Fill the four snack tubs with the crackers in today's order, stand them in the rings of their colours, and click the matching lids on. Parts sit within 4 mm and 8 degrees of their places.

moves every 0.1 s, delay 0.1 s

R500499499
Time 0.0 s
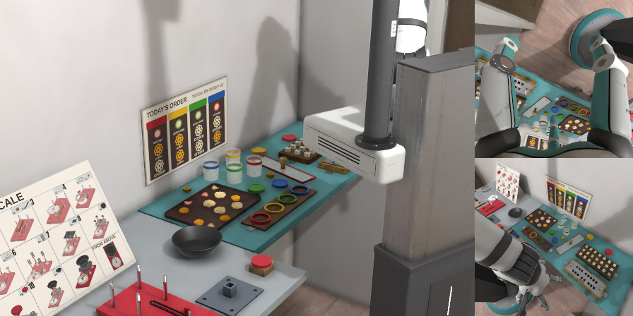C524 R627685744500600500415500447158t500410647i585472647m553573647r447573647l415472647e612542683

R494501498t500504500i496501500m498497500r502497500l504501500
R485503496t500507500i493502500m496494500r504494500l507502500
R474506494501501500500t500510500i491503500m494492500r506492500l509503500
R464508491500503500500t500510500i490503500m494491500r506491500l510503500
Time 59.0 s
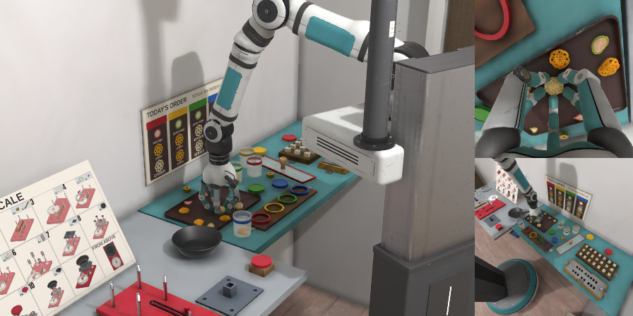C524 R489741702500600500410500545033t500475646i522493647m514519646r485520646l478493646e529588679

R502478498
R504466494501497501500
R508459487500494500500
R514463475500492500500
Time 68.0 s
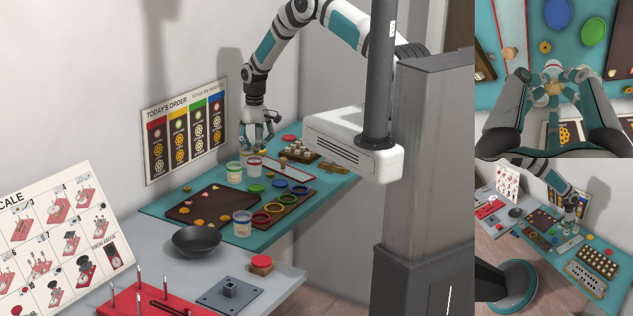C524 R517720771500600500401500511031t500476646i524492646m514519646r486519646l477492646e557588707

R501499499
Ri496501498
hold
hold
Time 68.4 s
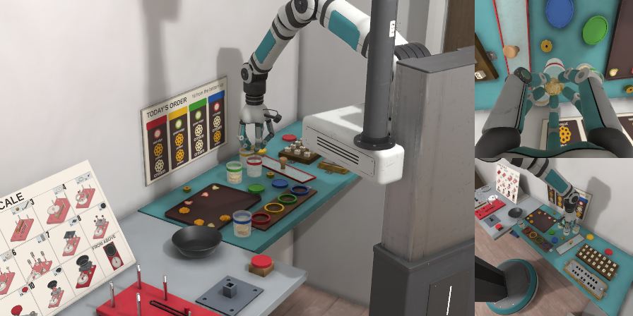C524 R517720772500600500401500511031t500476646i524492646m514519646r486519646l477492646e557589707

R501507499i498501499m499499499r501499499l502501499
R501514499i500501500m500500501r500499500l501500500
R501516499m500500501r500499500l501500500
R501512500m500499500r500499500l501500500
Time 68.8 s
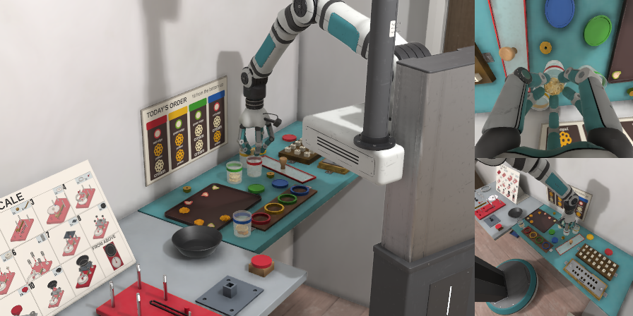C524 R516725772500600500401500511033t500476646i525492646m514520647r485520647l476492647e556592708

R501507499i499500500m499499499r501499500l501500500
R501501500
Rl501501499
Rr501499499
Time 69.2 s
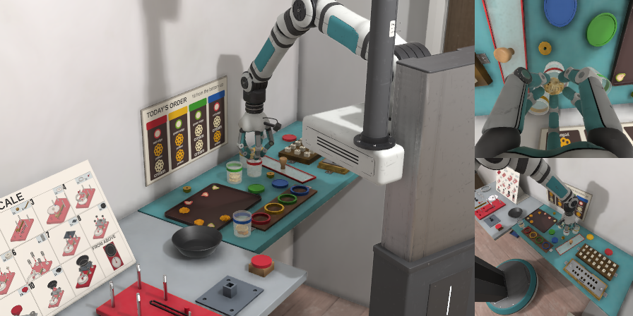C524 R516727772500600500401500511032t500476646i525492646m514519646r485520647l476491647e556594708

Rt500498500i500500499m500500499r500500499l499501499
Rt500494500i504499499m503504499r497504499l496499499
Rt500491500i508498499m506508499r494508499l491498499
Rt500493501i508498500m505508500l492498500
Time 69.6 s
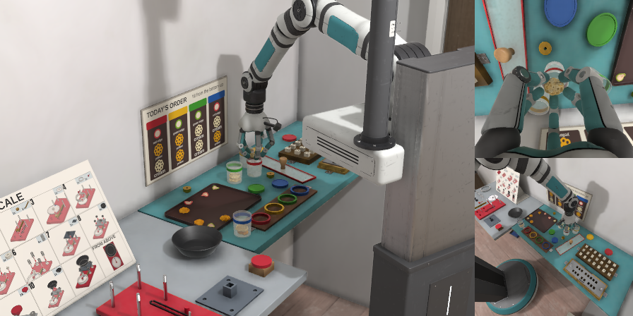C524 R516727772500600500401500511037t500473646i526491646m515521645r484521646l474491646e556594708

Ri504499501m503505501r497505501l495499501
Rr499501501
hold
hold
R498492495t500502500i499500500m500499500r501499500l502500500
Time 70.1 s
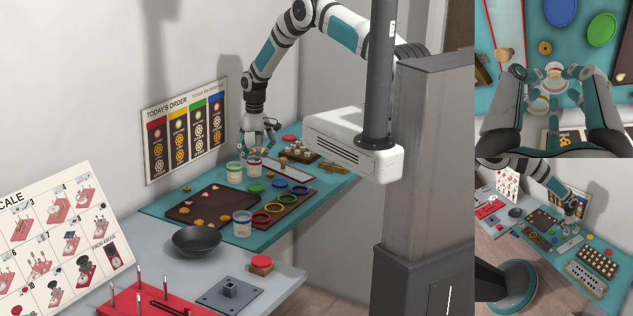C524 R516727772500600500401500511050t500467647i532490646m519527646r480527647l468490647e556594708

R493485488t500505500i496501500m498496500r503496500l505501500
R483486477500502501500t500505500
R474491466500504500500t500504500i496502500m497497500r503496500l505502500
R469495460500504500500t500501500i499501500m499499500r501499500l502501500
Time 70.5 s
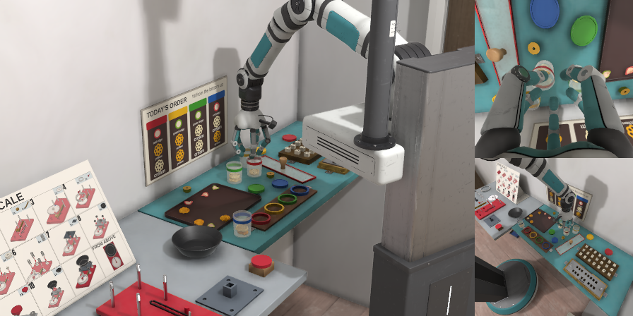C524 R511722764500600500401500513043t500472647i529491646m518524646r483524647l472491647e554589705

R468498458500505500500t500504498i495502498m497496498r503496498l505502498
R468499457500506500500t500501500i499500500m500499500r501499500l501500500
R468499457500506501500t500501500i498500500m499499500r501498500l502501500
R468499458499506501500t500501500i497501499m499498499r502497499l503501499
